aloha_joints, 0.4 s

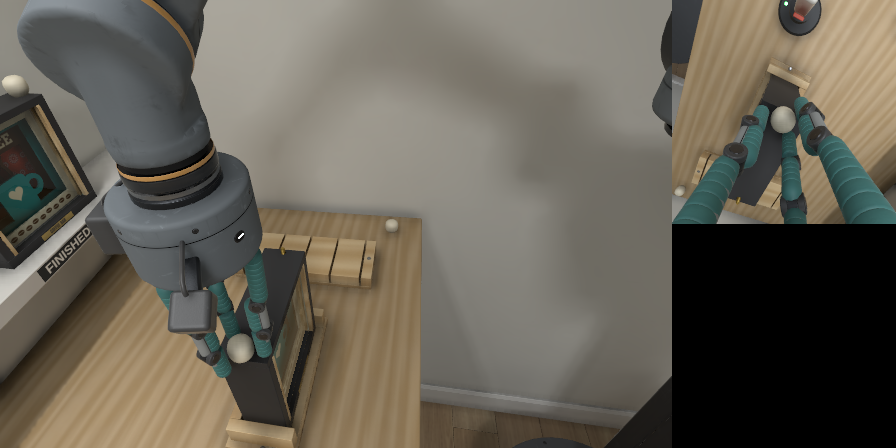R joints 28 -31 47 90 -13 51 24, 616 -46 201, -1 1 -100, 57 82 0, 35. Torso joints 911. Base. Camera 510 190 547, -1 -77 -64, -100 6 -5
[0.485, -0.545, 0.813, 1.564, -0.227, 0.897, 0.423, 0.27, 0.911, 0.000, 0.000, 0.000]

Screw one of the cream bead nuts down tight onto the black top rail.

[0.525, -0.602, 0.824, 1.540, -0.241, 0.914, -0.403, 0.27, 0.911, 0.000, 0.000, 0.000]
